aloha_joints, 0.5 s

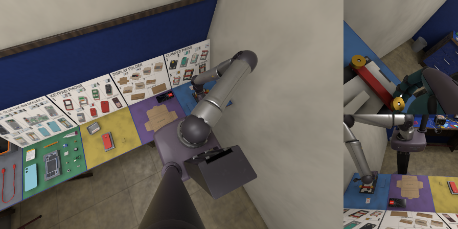R joints 61 79 33 95 105 -72 3, 294 -281 55, -3 -1 -100, -96 -29 3, 16, tips 11 32 123, 24 62 125, 6 62 125, -9 40 58, -21 40 52. Torso joints 874. Base. Camera -6 130 932, 33 -14 -93, -39 -92 0
[1.065, 1.384, 0.572, 1.658, 1.835, -1.251, 0.051, 0.16, 0.011, 0.032, 0.123, 0.024, 0.062, 0.125, 0.006, 0.062, 0.125, -0.009, 0.040, 0.058, -0.021, 0.040, 0.052, 0.874, 0.000, 0.000, 0.000]

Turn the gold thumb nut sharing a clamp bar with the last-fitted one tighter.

[1.146, 1.430, 0.624, 1.506, 2.099, -1.314, 0.195, 0.00, 0.020, 0.057, 0.113, 0.022, 0.050, 0.121, 0.005, 0.049, 0.119, -0.010, 0.043, 0.056, -0.021, 0.042, 0.051, 0.874, 0.000, 0.000, 0.000]
